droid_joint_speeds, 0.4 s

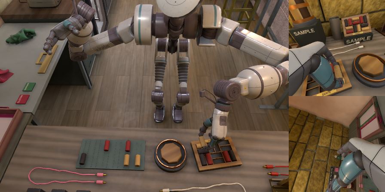R joints 40 63 54 143 53 -83 144, 526 -485 455, 91 37 15, 40 -86 -32, 119, tips 21 -14 152, 30 130 154, 6 130 155. L joints 123 55 -80 119 58 -71 88, 764 141 101, 10 -34 -93, -97 -23 -2, 29, tips 21 -24 153, 22 -91 155, 9 -56 79. Torso joints 286. Base. Camera 1211 -49 981, -61 -9 -78, -10 99 -4

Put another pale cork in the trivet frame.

[0.01, 0.01, 0.00, 0.00, 0.01, 0.00, 0.00, 0.00, 0.000, 0.000, 0.000, 0.000, 0.000, 0.000, 0.000, 0.000, 0.000, -0.07, 0.21, -0.03, 0.04, -0.01, 0.12, -0.10, 0.89, 0.000, 0.000, 0.000, 0.000, 0.000, 0.000, 0.000, 0.000, 0.000, -0.004, 0.000, 0.000, 0.000]
